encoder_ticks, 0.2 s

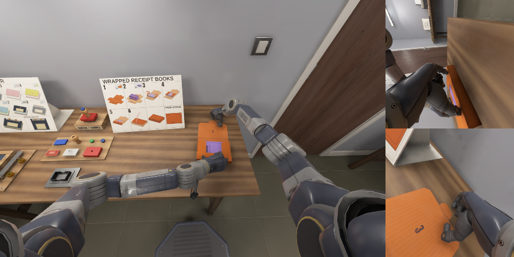R joints 19 61 -61 30 67 -47 -21, 692 -189 -3, -9 6 -99, 93 37 -6, 28, tips 16 17 107, 16 76 107, 6 44 74, -10 40 66, -21 39 60. L joints 21 42 -104 94 -5 -35 -9, 423 -136 37, 76 -14 -63, 16 99 -2, 68, tips 12 9 123, 15 -103 124, 6 -44 74, -10 -40 66, -21 -39 60. Torso joints 614. Base. Head -4 50. Camera 108 -6 651, 64 -5 -77, -7 -100 0
2264,2741,1358,2388,2815,1513,1812,28,16,17,107,16,76,107,6,44,74,-10,40,66,-21,39,60,2289,2526,865,3119,1996,1648,1950,68,12,9,123,15,-103,124,6,-44,74,-10,-40,66,-21,-39,60,614,0,0,2048,2002,2617

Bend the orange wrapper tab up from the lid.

2266,2738,1357,2391,2813,1512,1815,28,16,17,106,16,76,107,6,44,73,-10,40,65,-21,39,60,2278,2529,863,3106,2006,1638,1948,53,19,8,123,24,-91,128,6,-44,74,-10,-40,66,-21,-39,60,613,0,0,2048,2002,2616
